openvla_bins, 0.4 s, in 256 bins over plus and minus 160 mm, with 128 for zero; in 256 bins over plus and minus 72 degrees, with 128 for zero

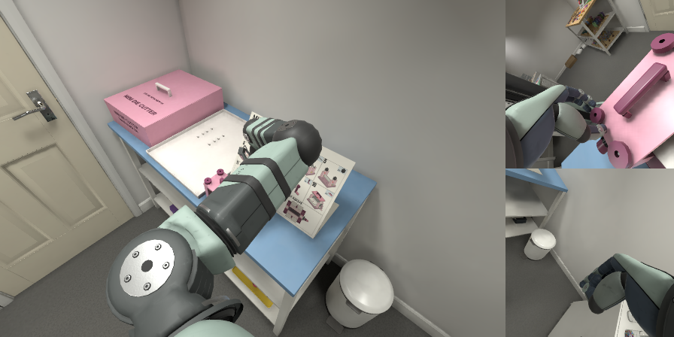R 516 512 215, 0 70 71, 55 -59 58, 0, tips 18 37 68, 15 38 104, 5 37 62, -9 34 56. L -51 112 769, 0 70 72, 69 -52 51, 34, tips 13 -15 104, 20 -63 105, 5 -62 105, -8 -34 52. Base. Head 54 46. Camera 756, 0 -70 -72

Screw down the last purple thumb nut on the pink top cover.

128 128 128 128 128 128 0 128 128 128 128 128 128 128 128 128 128 128 128 127 130 128 128 91 88 109 128 128 128 128 128 128 129 128 128 128 128 129 128 128 128 128 128
